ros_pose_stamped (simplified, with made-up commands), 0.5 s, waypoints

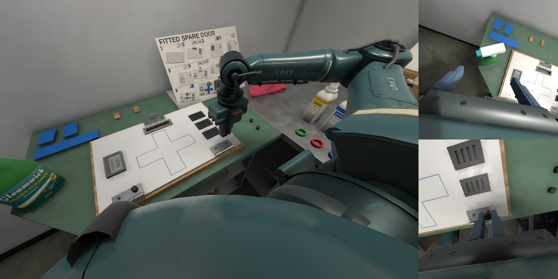R 351 -259 71, 0 0 -100, 2 -100 0, 15. L 396 302 309, 46 7 -88, 14 -99 -1, 105. Base. Head -31 49. Camera 96 -40 418, 56 -34 -76, -52 -86 0
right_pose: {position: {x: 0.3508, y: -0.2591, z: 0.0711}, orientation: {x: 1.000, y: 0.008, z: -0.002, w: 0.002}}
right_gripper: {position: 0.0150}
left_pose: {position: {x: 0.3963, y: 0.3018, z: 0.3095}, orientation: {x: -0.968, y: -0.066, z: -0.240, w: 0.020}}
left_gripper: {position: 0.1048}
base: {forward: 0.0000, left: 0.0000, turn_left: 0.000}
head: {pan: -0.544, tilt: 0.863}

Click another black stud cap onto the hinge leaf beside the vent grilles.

right_pose: {position: {x: 0.3406, y: -0.2592, z: 0.0526}, orientation: {x: 1.000, y: 0.008, z: -0.006, w: 0.000}}
right_gripper: {position: 0.0000}
base: {forward: 0.0000, left: -0.0001, turn_left: 0.000}
